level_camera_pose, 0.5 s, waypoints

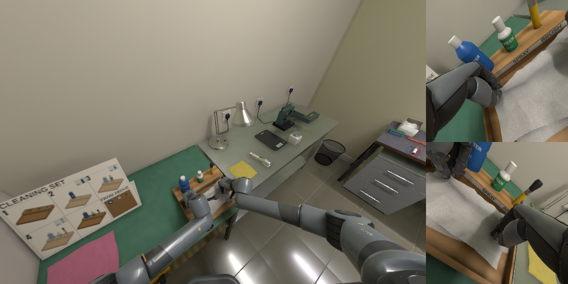R 64 779 412, 0 100 1, -62 -1 78, 0, tips 15 46 121, 24 49 124, 6 50 124, -13 47 121. L -105 766 340, -2 100 -1, 58 0 -82, 0, tips 19 -47 120, 24 -58 125, 6 -53 123, -13 -51 121. Camera 804, 0 68 73, 100 0 0
R516695353500600501438499578000t500500500i500500500m500500500r500500500 L474691335498600499558500418000t500500500i500500500m500500500r500500500

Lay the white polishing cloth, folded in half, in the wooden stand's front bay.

R516695352499600501439499579000t508532480i498478487m500488493 L473691335t503473484i498523489m500509495
